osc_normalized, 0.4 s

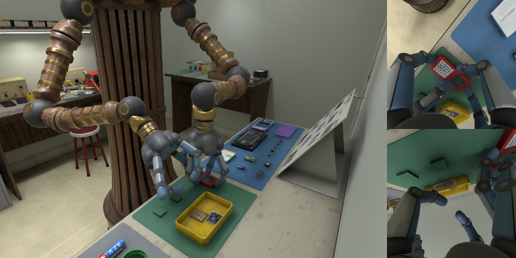R 771 -97 83, 73 30 -62, 32 65 69, 34, tips 0 -27 163, 140 0 163, 0 27 163, -146 0 157. L 674 8 18, 0 -1 -100, -37 93 -1, 43, tips 0 31 178, 63 1 179, 0 -32 178, -62 0 179. Camera 1220 -337 484, -79 45 -41, 49 87 1

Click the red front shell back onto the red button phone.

[0.016, 0.037, -0.094, -0.127, -0.124, 0.015, 0.65, 0.000, 0.000, 0.000, 0.000, 0.000, 0.000, 0.000, 0.000, 0.000, 0.000, 0.000, 0.000, -0.003, -0.002, -0.036, -0.001, 0.002, 0.014, 0.71, 0.000, 0.008, 0.006, 0.025, -0.002, 0.004, 0.003, -0.028, 0.006, -0.023, 0.003, 0.006]
